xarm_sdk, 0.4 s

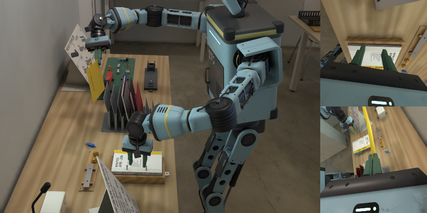R 610 -99 1140, 5 78 -63, 95 -23 -21, 0. L 478 360 906, -3 -15 -99, 94 -35 3, 45. Base. Camera 633 1624 1916, -16 -85 -51, -99 16 4
right.set_servo_cartesian([609.7, -98.7, 1140.1, -161.2, -48.6, 62.2])
right.set_gripper_position(2)
left.set_servo_cartesian([478.1, 359.6, 906.2, 178.4, 8.4, 69.4])
left.set_gripper_position(346)
base.move(0.0, 0.0, 0.0)

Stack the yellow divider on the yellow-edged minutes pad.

right.set_servo_cartesian([614.2, -30.0, 1138.5, -150.7, -56.7, 43.9])
right.set_gripper_position(3)
left.set_servo_cartesian([478.2, 359.5, 906.1, 178.4, 8.4, 69.4])
base.move(-0.2, 0.0, 0.0)
